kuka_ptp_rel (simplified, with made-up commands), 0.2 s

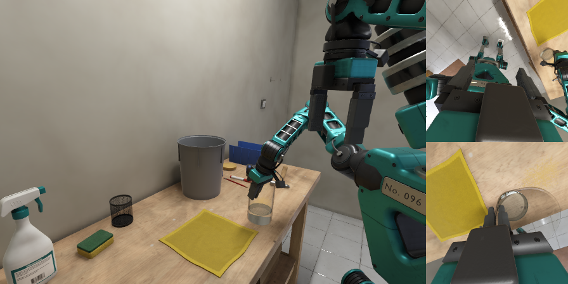R joints 29 117 -44 141 -104 68 -79, 269 -437 125, 16 -30 -94, -86 -50 2, 10. L joints 148 5 -92 77 147 -104 78, 281 -40 463, 0 0 -100, 0 -100 0, 94. Torso joints 238. Camera 575 331 545, -18 -95 -25, -98 18 2

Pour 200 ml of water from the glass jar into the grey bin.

R: PTP_REL {A1 0.96, A2 1.12, A3 1.96, A4 -0.17, A5 3.33, A6 1.33, A7 -2.04}
R: GRIP(0.4)
L: PTP_REL {A1 0.08, A2 0.22, A3 0.05, A4 0.29, A5 0.05, A6 0.07, A7 0.09}
